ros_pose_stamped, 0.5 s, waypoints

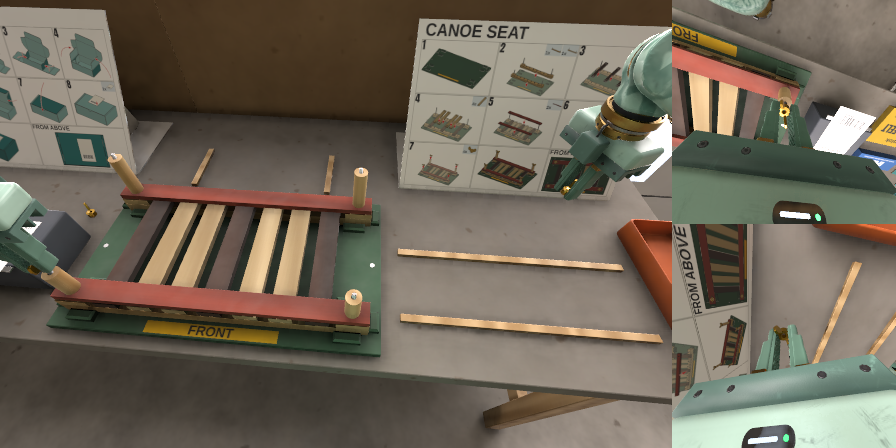R 580 -354 912, 1 0 -100, -92 -39 -1, 13. L 347 408 947, -1 0 -100, -10 100 0, 13. Base. Head 5 52. Camera 171 7 1295, 61 5 -79, 9 -100 0
right_pose: {position: {x: 0.5797, y: -0.3544, z: 0.9115}, orientation: {x: -0.833, y: 0.553, z: -0.004, w: 0.004}}
right_gripper: {position: 0.0131}
left_pose: {position: {x: 0.3466, y: 0.4082, z: 0.9470}, orientation: {x: 0.049, y: -0.999, z: 0.000, w: 0.004}}
left_gripper: {position: 0.0131}
base: {forward: 0.0000, left: 0.0000, turn_left: 0.000}
head: {pan: 0.087, tilt: 0.908}

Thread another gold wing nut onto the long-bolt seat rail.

right_pose: {position: {x: 0.5647, y: -0.1973, z: 0.9573}, orientation: {x: -0.979, y: 0.206, z: -0.002, w: 0.005}}
right_gripper: {position: 0.0000}
left_pose: {position: {x: 0.3464, y: 0.4080, z: 0.9472}, orientation: {x: 0.048, y: -0.999, z: 0.000, w: 0.003}}
left_gripper: {position: 0.0000}
base: {forward: 0.0000, left: -0.0001, turn_left: 0.000}
